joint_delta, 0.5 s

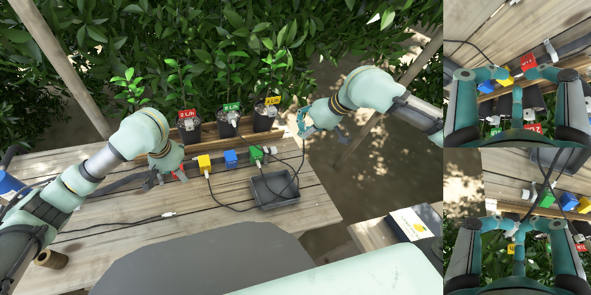R joints 43 70 -43 111 99 -87 -16, 491 -386 198, 36 18 -91, 21 94 27, 6, tips 0 -14 132, 8 7 132, -3 8 131. L joints 52 19 -59 112 101 -135 30, 463 39 148, 18 -12 -98, 7 99 -11, 30, tips 0 23 133, 20 -12 132, -20 -11 133. Torso joints 473. Base. Camera 100 -20 683, 61 -14 -78, -23 -97 0

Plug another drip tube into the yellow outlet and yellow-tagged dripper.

R655340377377599213478497t500516489i481487482m515486482 L335698734674328659411500t500500500i500500500m500499500
